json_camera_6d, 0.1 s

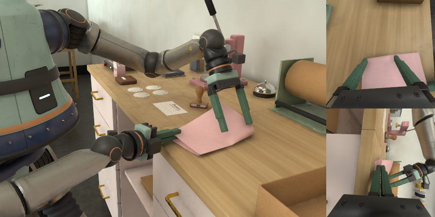R 34 67 812, 67 -10 73, 14 -95 -27, 2. L 191 40 793, 27 96 -10, -83 18 -52, 80. Camera 1239, 1 -94 -35
{"right": {"position": [0.034, 0.067, 0.812], "rotation": [-0.724, -0.287, 0.627, 0.145, -0.952, -0.269], "gripper": 0.002}, "left": {"position": [0.191, 0.040, 0.793], "rotation": [0.484, -0.221, -0.847, -0.833, 0.179, -0.523], "gripper": 0.080}}

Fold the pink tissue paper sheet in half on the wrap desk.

{"right": {"position": [0.033, 0.071, 0.814], "rotation": [-0.725, -0.289, 0.626, 0.154, -0.953, -0.261], "gripper": 0.000}, "left": {"position": [0.199, 0.063, 0.801], "rotation": [0.484, -0.221, -0.847, -0.833, 0.182, -0.523], "gripper": 0.080}}
